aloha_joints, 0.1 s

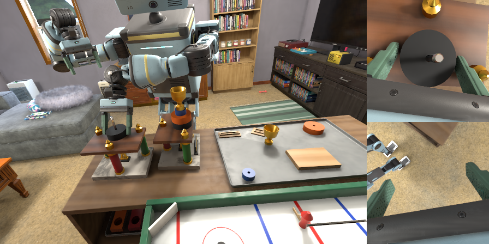R joints 98 61 -36 128 109 -111 8, 361 -266 1140, 12 23 -97, 88 -47 0, 110. L joints 110 4 -95 85 55 -84 -91, 574 -42 953, 53 4 -85, 9 -100 0, 86. Torso joints 441. Base. Camera 1039 363 1301, -82 -25 -52, -23 97 -10
[1.917, 0.073, -1.650, 1.484, 0.964, -1.458, -1.582, 0.78, 1.704, 1.065, -0.637, 2.243, 1.904, -1.933, 0.134, 1.00, 0.441, 0.000, 0.000, 0.000]

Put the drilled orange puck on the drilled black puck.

[1.920, 0.074, -1.648, 1.487, 0.966, -1.460, -1.582, 0.78, 1.705, 1.065, -0.636, 2.243, 1.904, -1.933, 0.135, 1.00, 0.441, 0.000, 0.000, 0.000]
